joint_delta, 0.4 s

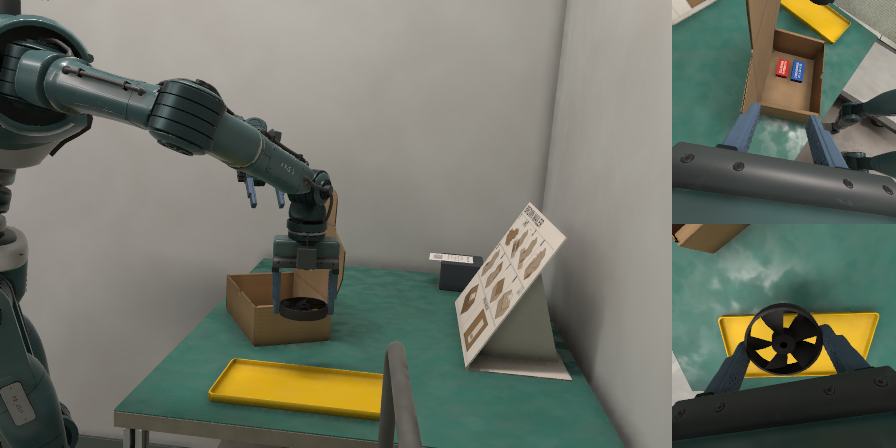R joints 77 61 -101 91 83 -68 -35, 461 -360 884, 1 0 -100, 92 -40 1, 82. L joints 79 29 -91 62 129 -65 -78, 566 76 991, -9 -70 -71, -99 11 1, 55. Torso joints 471. Base. Camera -43 -1393 1251, 47 86 -19, 88 -46 6

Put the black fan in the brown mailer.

R521389493495496477506490 L501500500501500500501500 B500500500
